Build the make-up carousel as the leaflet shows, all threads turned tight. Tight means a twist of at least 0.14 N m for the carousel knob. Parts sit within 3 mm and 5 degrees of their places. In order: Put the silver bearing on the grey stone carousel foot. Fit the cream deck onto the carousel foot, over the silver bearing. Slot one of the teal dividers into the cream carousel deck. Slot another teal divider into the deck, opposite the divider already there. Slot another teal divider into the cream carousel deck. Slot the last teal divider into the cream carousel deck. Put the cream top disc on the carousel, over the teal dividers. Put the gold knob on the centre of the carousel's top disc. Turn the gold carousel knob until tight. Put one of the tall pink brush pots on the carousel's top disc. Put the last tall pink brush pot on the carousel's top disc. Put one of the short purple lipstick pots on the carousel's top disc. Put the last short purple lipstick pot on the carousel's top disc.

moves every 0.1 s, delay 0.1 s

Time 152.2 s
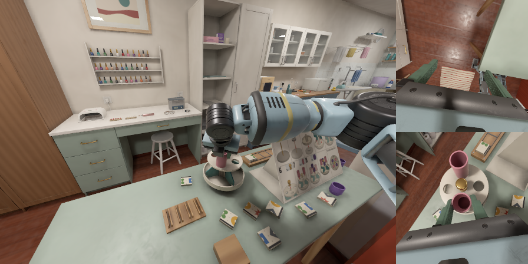C527 R519576357518584551593501464040e585523313 L377577238500600501593499536110e363546166

R500503500499500500513
hold
hold
hold
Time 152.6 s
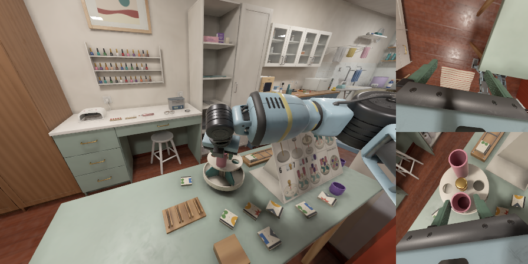C527 R519577356518585550593501464053e585523313 L377577238500600501593500536110e363546166

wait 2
R500493500
R500486500
R500478500
R501475499
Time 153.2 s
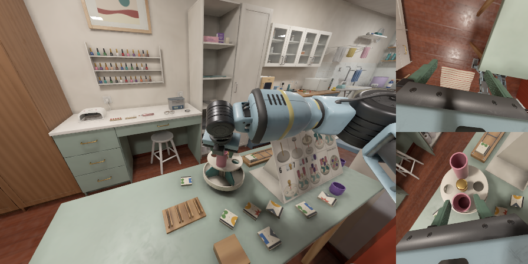C527 R519574356518585550593501464053e585522312 L377577238500600501593500536110e363546166

R505479493499505500500
R511488486499512501509
R519495473498519501500
R528498462498525501500e512494493
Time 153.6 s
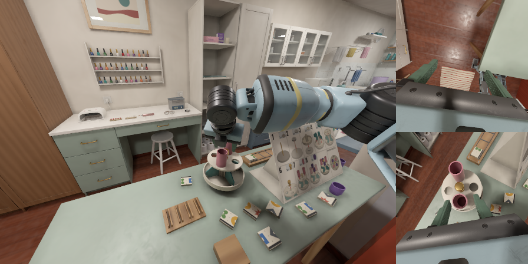C527 R522565353522585548590501457057e586519311 L377577238500600501593500536110e363546166

R536501457497529502500e518496491
R543504459497532502500e525502490
R547508468497533502500e530508489
R550511478497533503500e535512486
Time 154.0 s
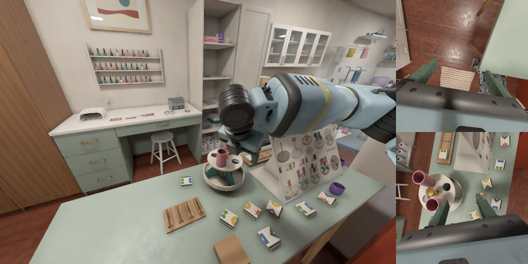C527 R536565337536587533566501425062e593518308 L377577238500600501593499536110e363546166

R552513488498534503500
R554513497498533503500
R554514505498533503500
R554515510499533503500e531518480
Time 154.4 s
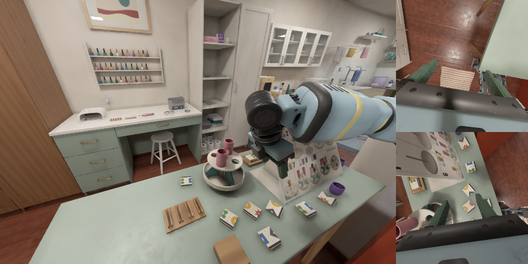C527 R558570331542590511522501403062e608525301 L377577238500600501593499536110e363546166

R555516513500533503500e527517480
R554516516501532503500e524518481
R554517517501532503500e519517484
R554517517501532503500e516515485
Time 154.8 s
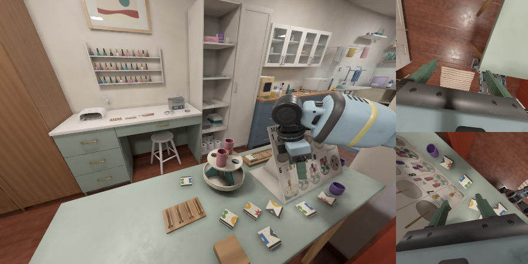C527 R581577336538592490474500404062e620533293 L377577238500600501593499536110e363546166

R554518515502532503500e513513487
R553518514503532502500
R553518511503532502500
R552519509503532502500
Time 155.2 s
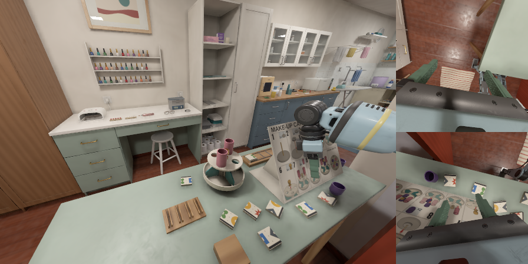C527 R605584342525594476431500427062e626539287 L377577237500600501593499536110e363546166

R552520506503532501500
R548520505504531501500
R542519504504528500500
R535517504503524500500
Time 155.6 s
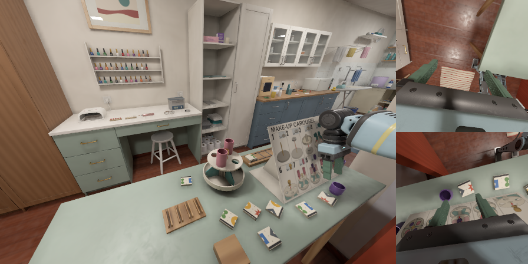C527 R627593345509596472406500467062e629543284 L377577237500600501593499536110e363546166

R523512503502516500500
R512507503502509500500
R505504502
R502501501501502500500
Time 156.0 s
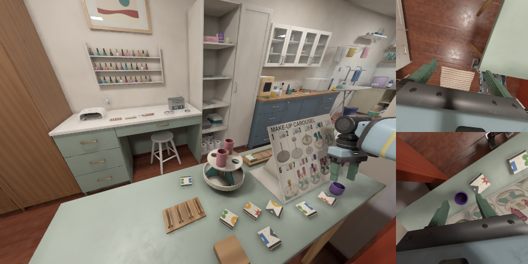C527 R638598346502596473400500493062e629544284 L377577237500600501593500536110e363546166

R501500500
hold
hold
hold
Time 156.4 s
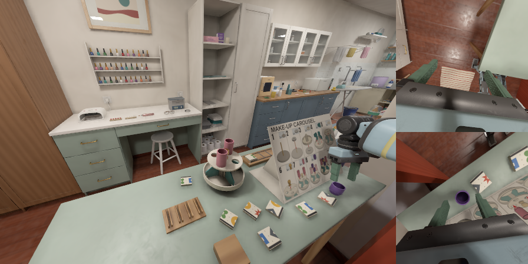C527 R638599346501597474400500495062e629544284 L377577237500600501593500536110e363546166

hold
R500507500
R500515499
R501522499499500499500
R501525500
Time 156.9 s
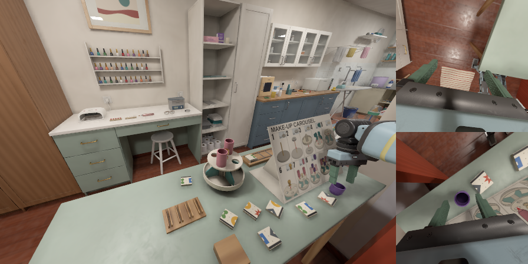C527 R638603346501597474400500495062e629545284 L377577238500600501593500536110e363546166

R500520500
R500513500
R500507500
R500504500
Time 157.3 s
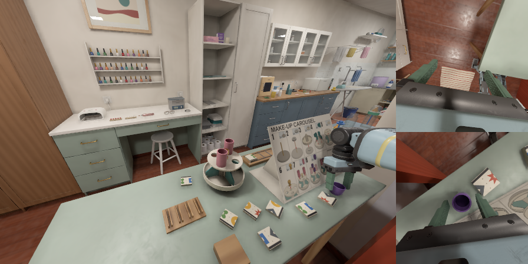C527 R639611346502596473400501495062e628547285 L377577237500600501593500536110e363546166

hold
hold
R500500500501500500475
hold
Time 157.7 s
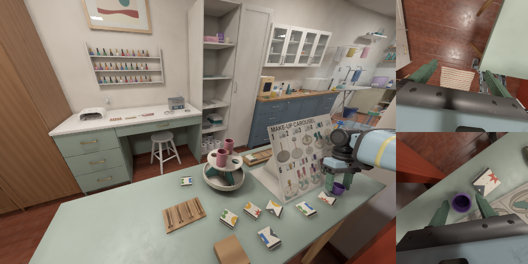C527 R638611346502596474400501495062e628547285 L377577237500600501593500536110e363546166

hold
hold
hold
hold
R500494500
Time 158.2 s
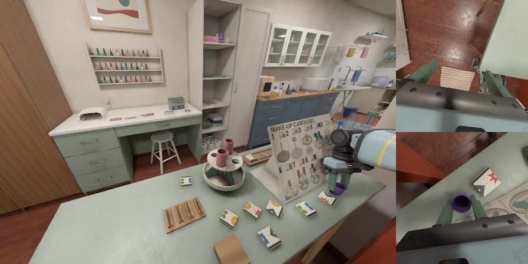C527 R638611346502597474400501495040e629547284 L377577237500600501593500536110e363546166

R498487500500501500500
R492476500500506500500e500492499 Le500500499
R483467500499512500500
R469462500500516500500
